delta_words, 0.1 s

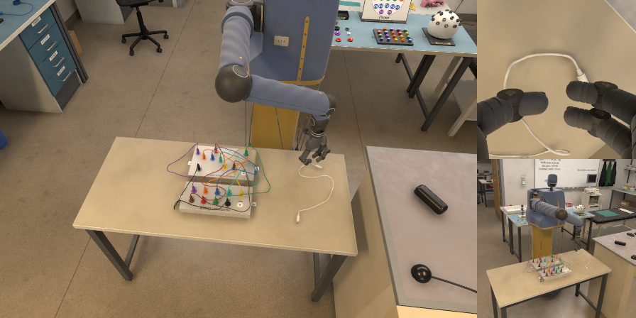R 360 1175 976, 6 100 -4, 88 -3 48, 17, tips 0 -20 158, 15 19 160, -15 19 160. Base. Camera 1249, 0 77 64, 100 0 0

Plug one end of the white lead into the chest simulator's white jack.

R right 26 down 4 away 18 tipnear 3 ccw 21 tipright 1 close 1t500500500i500501500m500501500 B500500500
